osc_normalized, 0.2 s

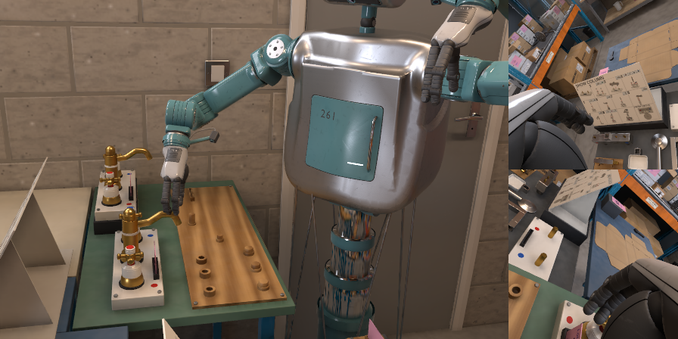R 467 -241 183, 0 0 -100, 87 49 0, 36, tips 15 21 124, 21 72 125, 4 72 125. L 401 319 530, 0 0 -100, -100 0 0, 96, tips 15 12 123, 21 -106 124, 4 -106 125. Base. Camera 1289 598 696, -75 -56 -34, -61 79 3

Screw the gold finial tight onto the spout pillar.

[-0.221, 0.144, 0.018, 0.000, 0.000, 0.000, 0.25, 0.000, 0.000, 0.000, 0.000, 0.000, 0.000, 0.000, 0.000, 0.000, 0.000, 0.000, 0.000, 0.000, 0.000, 0.000, -1.00, 0.000, 0.000, 0.000, 0.000, 0.000, 0.000, 0.000, 0.000, 0.000, 0.000, 0.000, 0.000]
